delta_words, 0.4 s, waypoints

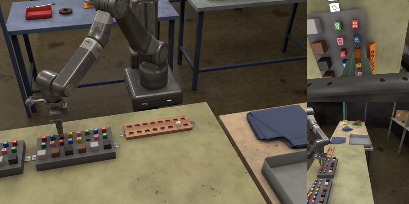R -371 885 1005, 0 100 -1, -22 0 97, 12. Base. Camera 971, 0 60 80, 100 0 0

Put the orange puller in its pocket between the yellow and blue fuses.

R left 1 down 4 close 12 B500500500
